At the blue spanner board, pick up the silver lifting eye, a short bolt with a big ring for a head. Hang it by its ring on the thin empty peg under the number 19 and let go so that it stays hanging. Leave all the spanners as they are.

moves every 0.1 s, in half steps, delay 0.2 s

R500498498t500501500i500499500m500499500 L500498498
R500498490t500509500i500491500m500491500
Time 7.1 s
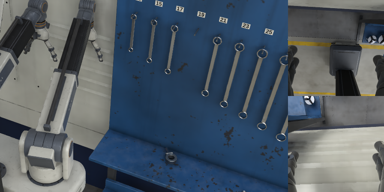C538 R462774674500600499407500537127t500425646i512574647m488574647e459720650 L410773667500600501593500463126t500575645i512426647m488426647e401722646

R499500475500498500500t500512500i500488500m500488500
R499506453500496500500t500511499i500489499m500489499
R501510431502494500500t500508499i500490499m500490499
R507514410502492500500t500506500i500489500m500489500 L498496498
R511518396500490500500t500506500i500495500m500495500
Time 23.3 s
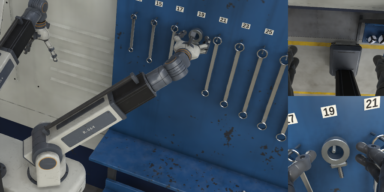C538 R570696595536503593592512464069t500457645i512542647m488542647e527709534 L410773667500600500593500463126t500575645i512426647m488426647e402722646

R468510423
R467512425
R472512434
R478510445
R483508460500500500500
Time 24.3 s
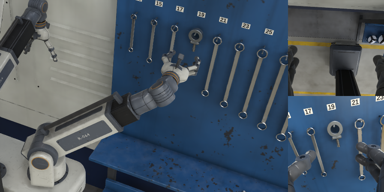C538 R558701567537502593592512463069t500457645i512542647m488542647e515715512 L410773667500600500593500463126t500575645i512426647m488426647e402722646

hold
hold
hold
hold
hold
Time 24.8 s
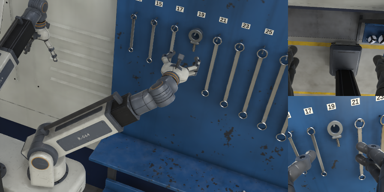C538 R558701567536502593592512464069t500457645i512542647m488542647e515715512 L410773667500600500593500463126t500575645i512426647m488426647e402722646

hold
hold
hold
hold
hold
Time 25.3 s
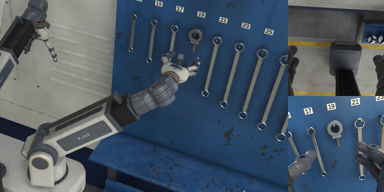C538 R558701567536502593592512464069t500457645i512542647m488542647e515715512 L410773667500600500593500463126t500575645i512426647m488426647e402722646

done
